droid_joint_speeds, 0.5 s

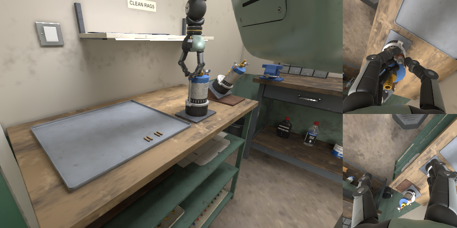R joints 141 36 -124 121 -69 34 79, 449 -184 362, 0 0 -100, 0 100 0, 126, tips 0 -75 145, 23 74 147, 0 74 147, -23 74 147. L joints 110 20 -119 89 -68 19 48, 575 121 213, -1 1 -100, 35 94 0, 18, tips 0 19 145, 23 -7 147, 0 -16 147, -23 -7 147. Torso joints 832. Base. Camera -153 219 343, 92 -2 -40, -2 -100 2

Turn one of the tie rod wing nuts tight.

[0.00, 0.00, 0.00, 0.00, 0.00, 0.00, 0.00, 0.00, 0.000, 0.000, 0.000, 0.000, 0.000, 0.000, 0.000, 0.000, 0.000, 0.000, 0.000, 0.000, 0.00, 0.00, 0.00, 0.00, 0.00, 0.00, 0.00, 1.00, 0.000, -0.034, -0.013, 0.000, 0.008, -0.007, 0.000, 0.022, -0.007, 0.000, 0.007, -0.006, 0.000, 0.000, 0.000, 0.000]
